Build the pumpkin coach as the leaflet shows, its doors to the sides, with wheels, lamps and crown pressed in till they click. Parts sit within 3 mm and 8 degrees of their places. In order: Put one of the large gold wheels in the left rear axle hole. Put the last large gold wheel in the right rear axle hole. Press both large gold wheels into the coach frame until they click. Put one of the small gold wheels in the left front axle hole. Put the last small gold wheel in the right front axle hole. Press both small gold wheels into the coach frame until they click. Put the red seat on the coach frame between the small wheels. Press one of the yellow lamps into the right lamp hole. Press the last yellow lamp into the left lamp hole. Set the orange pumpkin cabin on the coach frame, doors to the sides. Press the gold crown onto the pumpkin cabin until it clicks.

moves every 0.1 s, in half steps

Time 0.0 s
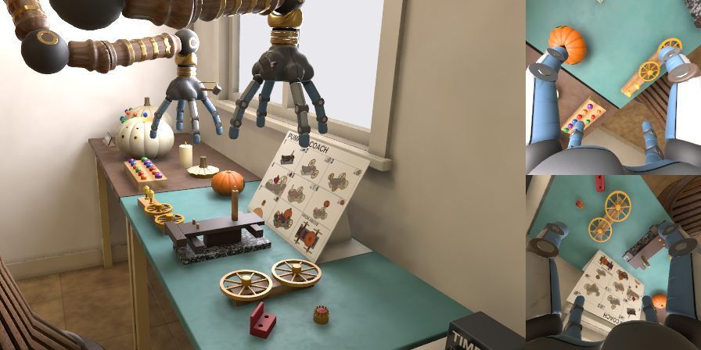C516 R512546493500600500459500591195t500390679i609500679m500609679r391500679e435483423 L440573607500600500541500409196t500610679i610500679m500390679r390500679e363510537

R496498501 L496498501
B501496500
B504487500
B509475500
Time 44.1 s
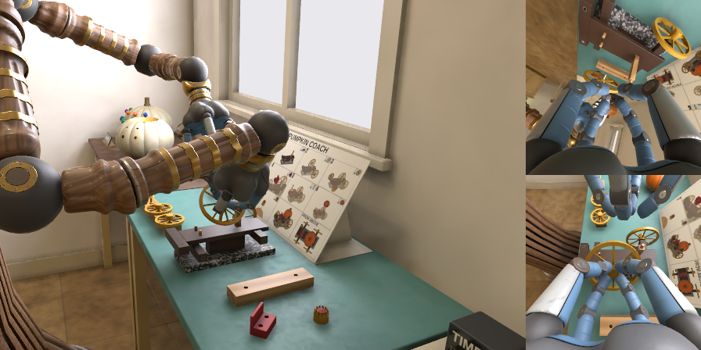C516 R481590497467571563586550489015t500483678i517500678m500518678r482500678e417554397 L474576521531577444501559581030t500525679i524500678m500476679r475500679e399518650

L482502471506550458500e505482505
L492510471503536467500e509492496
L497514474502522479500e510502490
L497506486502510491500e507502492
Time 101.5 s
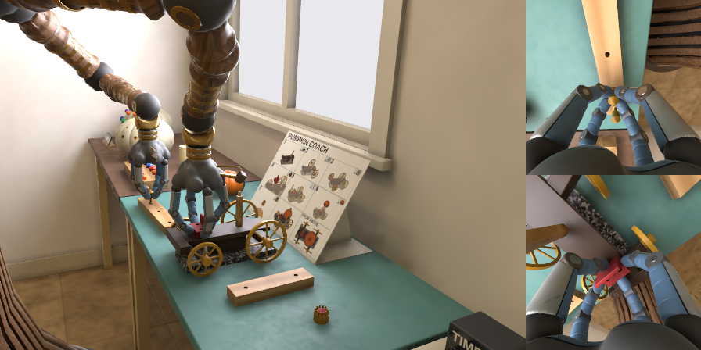C516 R465612506500600500411500454030t500475676i534500679m500524677r465499679e477483421 L413620590500600500464500407015t500517679i516500680m500482680r481500680e347535670

Lt500489493i481500488m500518488r518500489
Lt500484490i476499484m500523485r523500485
Lt500485491i477499486m499521487r522499486
Li478499486
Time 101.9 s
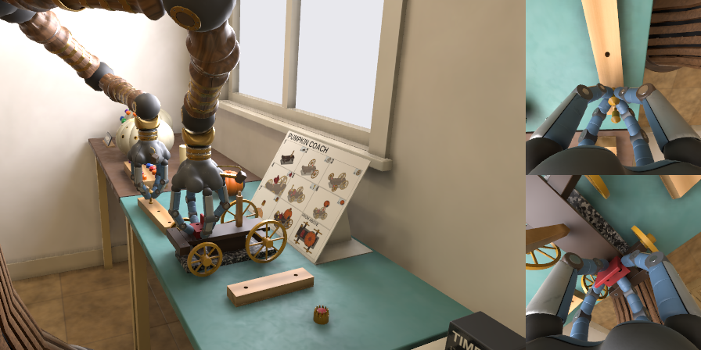C516 R465612506500600500411500454030t500475676i534500679m500524677r465499679e477483421 L413620590500600500464500407012t500515678i514501678m500484678r483500678e347535670

L500498498
hold
Rr528503486
hold
Rt500506497
Rt500503498i485501494m500492496r515501494
R498500498t500499500i499500500m500499500r501500500
Ri501500500m500501500r499500500
Rt500499500i501500500m500501500r499500500
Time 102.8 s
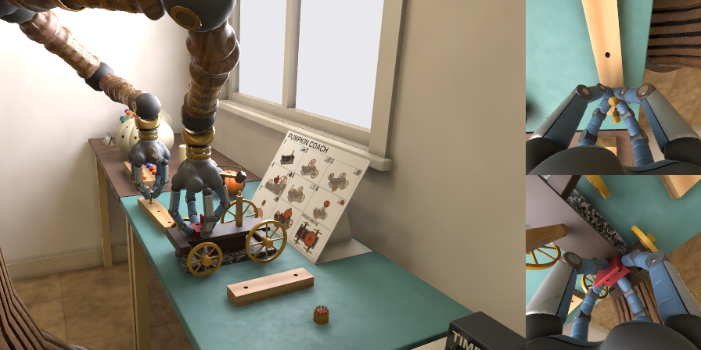C516 R465612506500600500411500454032t500474677i535499680m499526677r463499679e477483421 L413620590500600500464500407012t500515678i514501678m500484678r483500678e348535670

Rt500498500i502500500m500502500r499500500 L498496500
Rt500497500i502500500m500503500r498500500 L498488500
R498496500t500489501i508500499m500512500r492500499 L498480500
R498492500t500487501m500514501r490501499 L498472498e509486506
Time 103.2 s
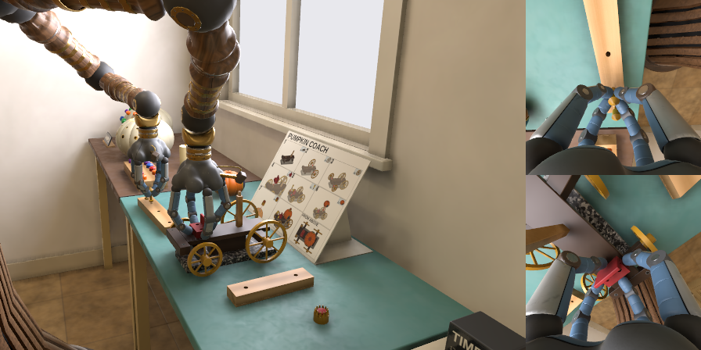C516 R465612506500600500411500454042t500469677i538499679m499530677r460499679e477483421 L413618590500600500464500407012t500515678i514501678m500484678r483500678e348534670

R498480500t500489502i505501500r494501500 L500462492e517484505
R498466498m501507501r500501500 L507454482500502500500e526490499
R502454491500510500500r504500500 L519454455500504500500e554502483
R508448480500528500500m500502501 L534458419500506500500e592516460
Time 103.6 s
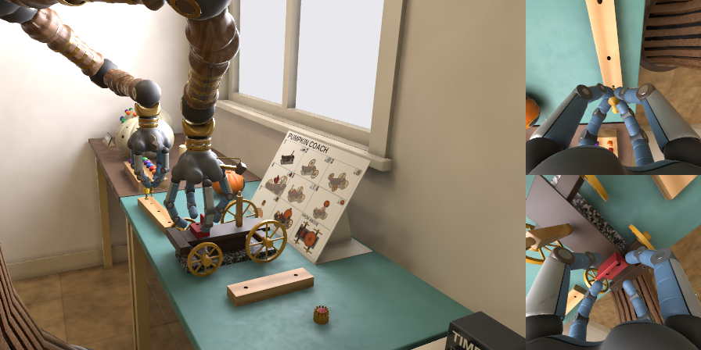C516 R465605506500600500410500457064t500458679i543500679m500542678r455500679e476478419 L415609585500600500463500407012t500515678i514501678m500484678r483500678e354532669

R517452464500546500500r502500500 L544460397500508502500e613520444
R523462452500562502500 L547462390500508500500e616518431
R525472446500570502500 L546466388500508500500e611514424
R527482443500572500500 L545472391500508500500e605512417
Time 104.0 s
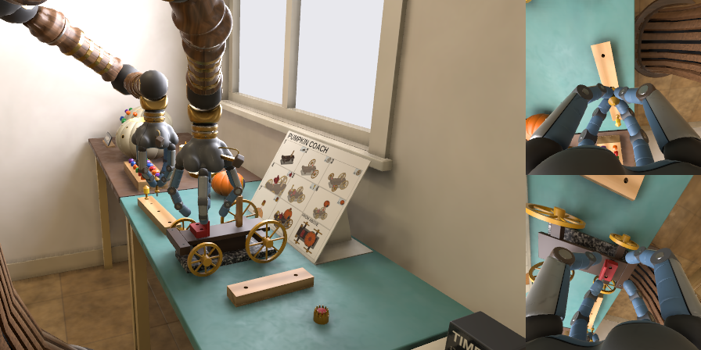C516 R470597496500600500400500500065t500458679i543500679m500543679r457500679e469474406 L426601562499600500457500410012t500515678i514501678m500484678r483500678e380536654

R527490443500572500500 L545480391500508498500e598508412
R527496443500570500500 L545490391500510498500e589504410
R529498443498570498500 L547494390500510498500e582500405
R529498441498572500500 L549498390498508498500i479499487r522500486e576496403
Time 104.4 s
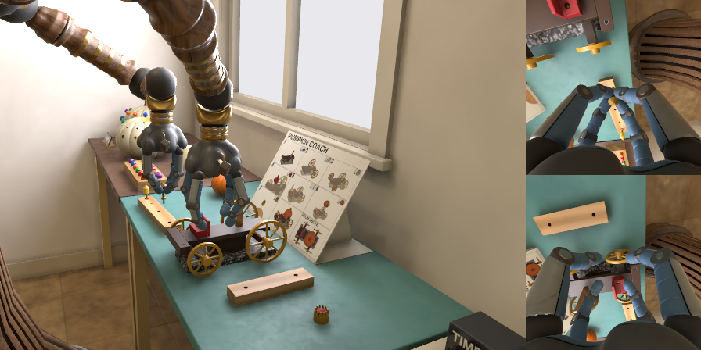C516 R476596485500600501411500546065t500458679i543500679m500543679r457500679e459476393 L435598540499600501452500412012t500515678i514501678m500484678r483500678e401537633

R527498441500572500500 L549500390497508496500e569492402
R529500441500570498500 L549500390497508496500e563488399
R529500441500570498500 L547498390497508496500e556484396
R529500443500572500500 L549498392497508496500e552478395
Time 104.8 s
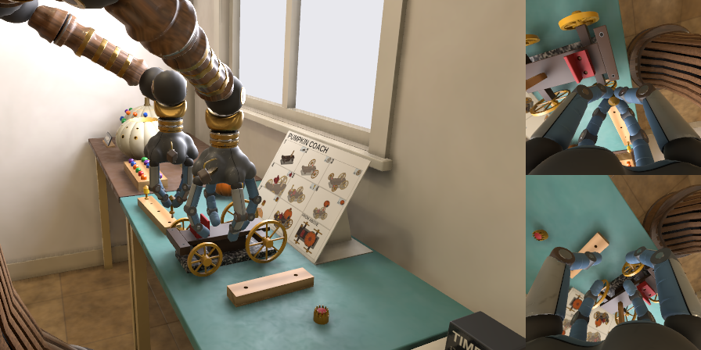C516 R484596469500600500456500590065t500458679i543500679m500543679r457500679e449478383 L447598511499600501446500416012t500515678i514501678m500484678r483500678e415534610

R527502443500572500500 L548500396497508496500e544478397
R527504441498570500500 L543504403498508498500e535480401
R529504441498570500500 L532510430497506496500e521486426
R529506443500572498500 L516518468
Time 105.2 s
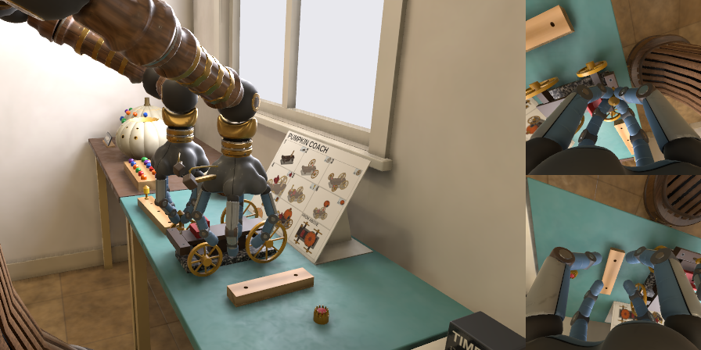C516 R491597456499600500510500600065t500458679i543500679m500543679r457500679e441482376 L456599490499600501441500419012t500515678i514501678m500484678r483500678e423530589

R527506445500572498500e472518481 L504520497
R527506443500570500500 L499510506500500498500
R524506450500562500500
R519506461498548498500
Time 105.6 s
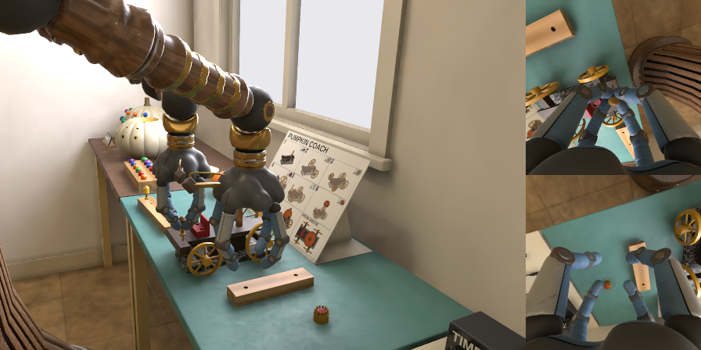C516 R497599444499600501559500581065t500458679i543500679m500543679r457500679e434486372 L457602489500600500441500419012t500515678i514501678m500484678r483500678e423531588

R511502475498528498500
R502498491500512500500
L498498502
hold
